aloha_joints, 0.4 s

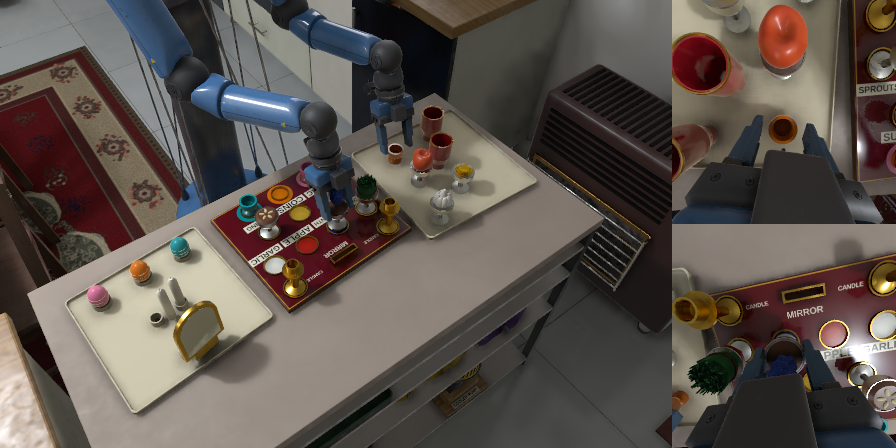R joints -25 19 77 -5 -84 25, 560 -14 81, 23 0 -97, 0 -100 0, 52. L joints 9 -6 103 8 -78 -24, 472 246 58, 34 -9 -94, -26 -97 0, 58. Torso joints 716. Base. Camera 1229 -520 1029, -51 38 -77, 62 78 -2
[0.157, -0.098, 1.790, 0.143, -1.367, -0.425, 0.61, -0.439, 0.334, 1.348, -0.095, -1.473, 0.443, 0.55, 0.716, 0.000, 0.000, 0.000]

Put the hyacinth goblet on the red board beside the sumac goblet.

[0.157, -0.097, 1.733, 0.145, -1.311, -0.433, 0.61, -0.439, 0.336, 1.316, -0.095, -1.441, 0.445, 0.50, 0.716, 0.000, 0.000, 0.000]
